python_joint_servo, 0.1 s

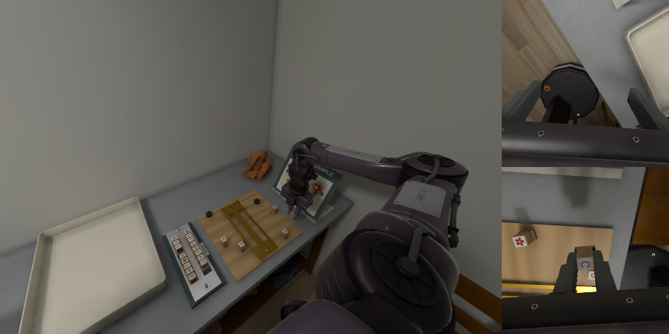R joints 100 101 -110 97 -80 -3 0, 318 -557 92, 0 0 -100, -100 6 0, 19. L joints 153 42 -146 113 -68 36 -172, 443 266 292, 0 0 -100, 67 -75 0, 110. Torso joints 740. Base. Camera 112 -68 668, 54 -61 -58, -75 -66 0
right.servo_j([1.740, 1.755, -1.916, 1.690, -1.390, -0.052, -0.002])
right.gripper.move(0.019)
left.servo_j([2.668, 0.729, -2.555, 1.974, -1.179, 0.631, -3.005])
left.gripper.move(0.110)
torso.move(0.740)
base.move(0.000, 0.000, 0.000)

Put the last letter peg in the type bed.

right.servo_j([1.741, 1.666, -1.881, 1.702, -1.432, -0.037, -0.021])
right.gripper.move(0.000)
left.servo_j([2.664, 0.726, -2.555, 1.970, -1.178, 0.632, -3.006])
